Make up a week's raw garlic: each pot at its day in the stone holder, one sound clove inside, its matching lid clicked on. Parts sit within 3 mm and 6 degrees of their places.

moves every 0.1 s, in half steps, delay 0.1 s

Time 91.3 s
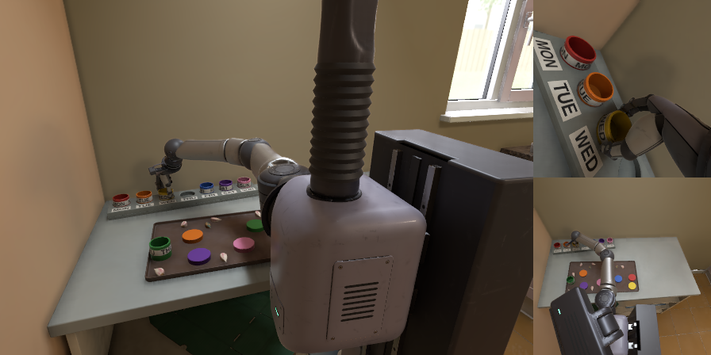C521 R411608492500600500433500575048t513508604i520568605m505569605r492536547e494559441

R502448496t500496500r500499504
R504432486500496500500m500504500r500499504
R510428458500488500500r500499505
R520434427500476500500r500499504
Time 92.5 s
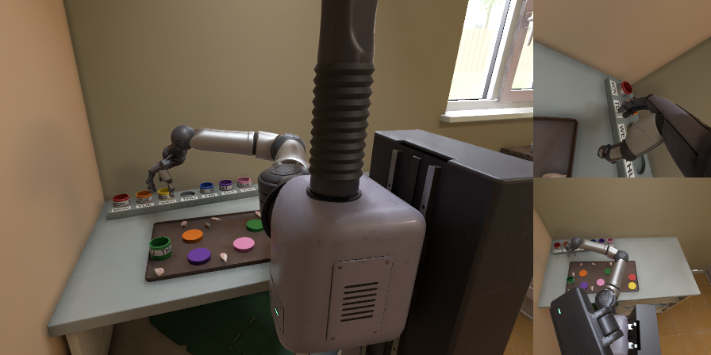C521 R421593456500600501409499541061t512502604i520575605m506576605r492534555e518556442

R536500364499456498500
R536502367499456498500
R532500378499460498500
R529500393499464498500
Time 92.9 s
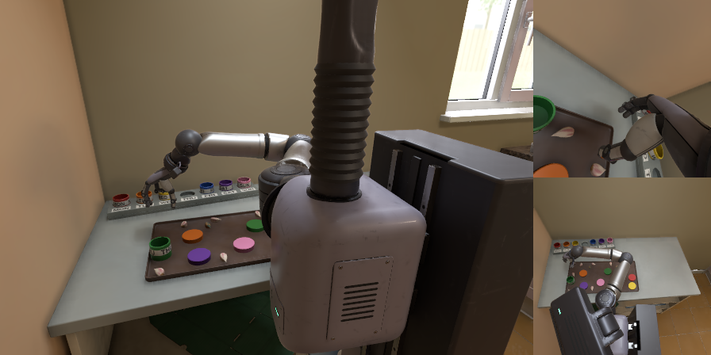C521 R428593434500600501401500517061t512502604i520575605m506576605r492534555e524556441

R521500418497472500500
R514500442499480498500
R508500465
R504500483500496500500
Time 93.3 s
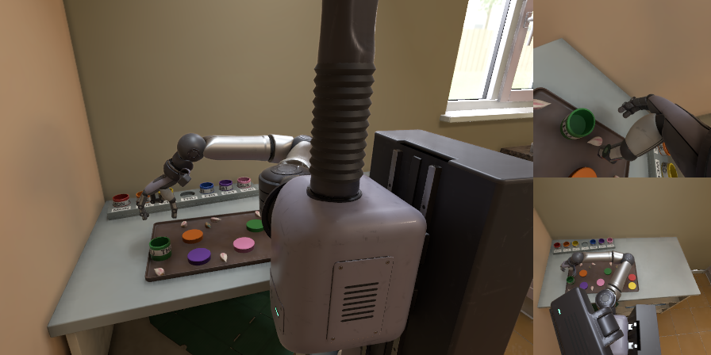C521 R432593419500600500400500499061t512502604i520575605m506576605r492534555e526557441

hold
hold
hold
B501503500
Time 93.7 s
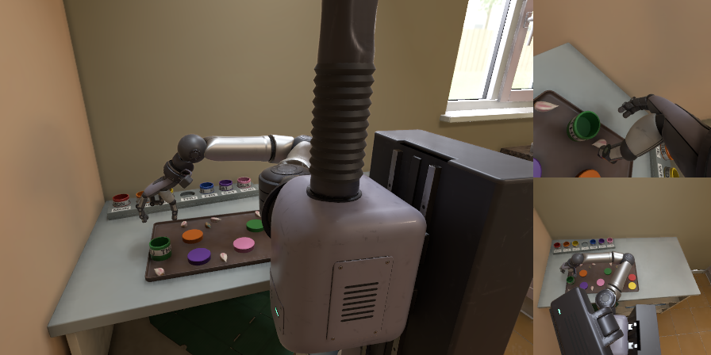C521 R432593417500600500400500497061t512502604i520575605m506576605r492534555e527557441

B503512500
B504519500
R498496491 B503518500
hold
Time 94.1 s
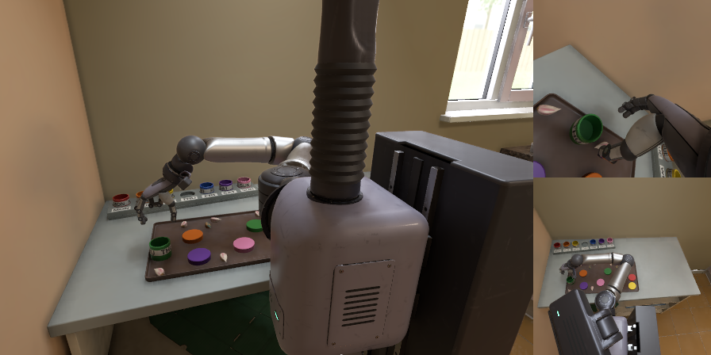C521 R432593414500600500400500497061t512502604i520575605m506576605r492534555e526557437

hold
hold
hold
hold
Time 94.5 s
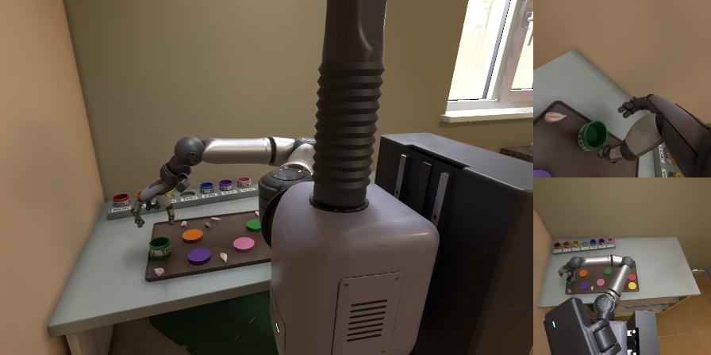C521 R432593412500600500400500497061t512502604i520575605m506576605r492534555e526557434

hold
hold
hold
hold
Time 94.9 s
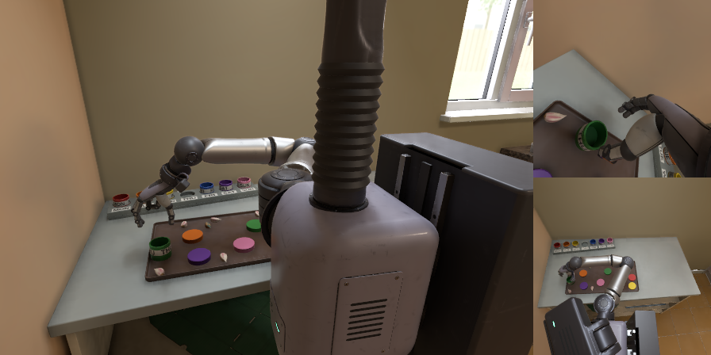C521 R432593411500600500400500497061t512502604i520575605m506576605r492534555e526557435

hold
R500506497
R499516498
R499530498
R499536498
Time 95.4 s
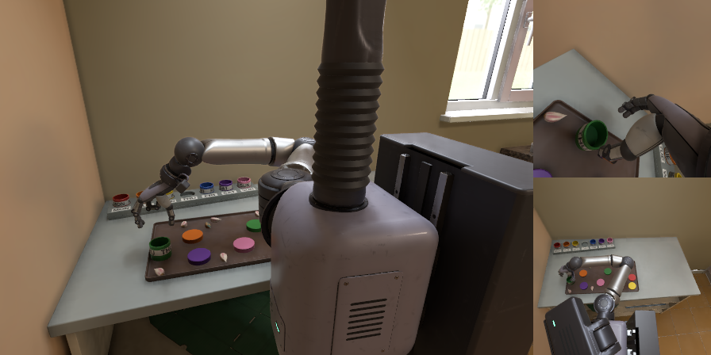C521 R432594411500600500400500497061t512502604i520575605m506576605r492534555e526557434

R500534497
R500528497
hold
hold
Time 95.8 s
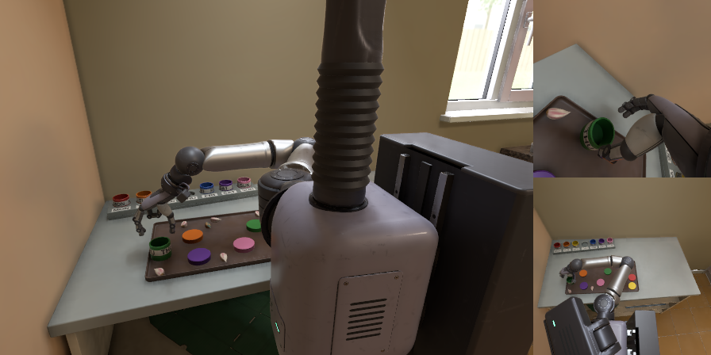C521 R432600411500600500400500497061t512502604i520575605m506576605r492534555e527557434

hold
hold
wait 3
R499518498500498500500
R499536498
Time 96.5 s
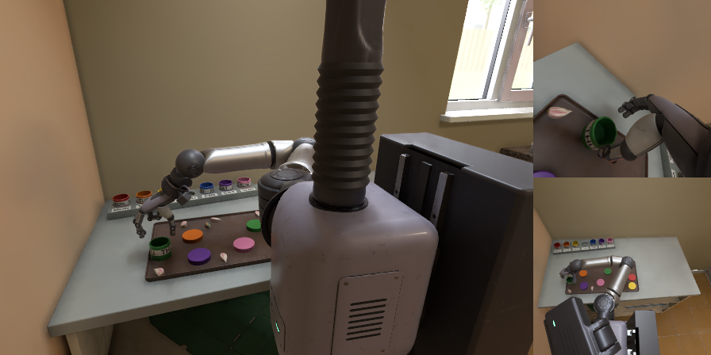C521 R432601411500600500400500497061t512502604i520575605m506576605r492534555e527557434

R499548498
R500544497
R500530497
hold
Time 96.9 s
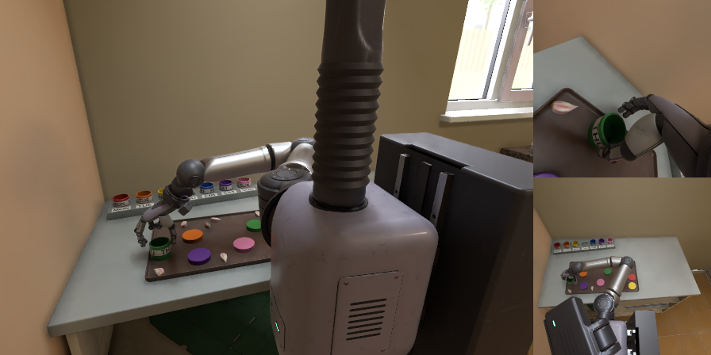C521 R432608411500600500400500497061t512502604i520575605m506576605r492534555e526557434

hold
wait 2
Rt500507500i500494500m500495500
R499500498
Rm500495500
